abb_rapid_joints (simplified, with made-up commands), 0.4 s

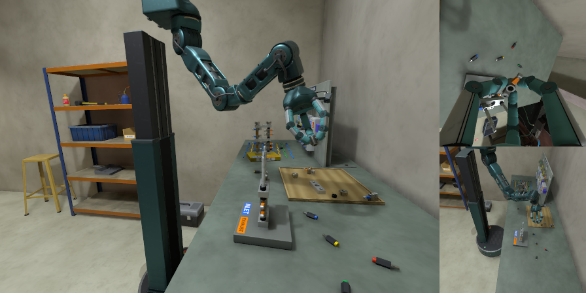R joints 37 39 83 19 -110 65, 535 -352 244, 24 -53 -82, -24 -85 48, 19, tips 0 -19 153, 15 9 152, -15 9 152. Torso joints 828. Base. Camera 412 -929 342, -21 96 -20, 98 21 -3
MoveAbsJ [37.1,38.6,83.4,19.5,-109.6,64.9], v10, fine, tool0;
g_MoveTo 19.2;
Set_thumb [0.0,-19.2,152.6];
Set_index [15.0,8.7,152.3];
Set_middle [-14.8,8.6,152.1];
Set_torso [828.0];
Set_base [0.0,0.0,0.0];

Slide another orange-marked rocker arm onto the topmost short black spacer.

MoveAbsJ [43.6,39.7,86.8,25.3,-106.3,92.8], v150, fine, tool0;
g_MoveTo 4.7;
Set_thumb [0.0,-16.3,151.6];
Set_index [13.2,7.4,151.7];
Set_middle [-13.4,7.5,151.5];
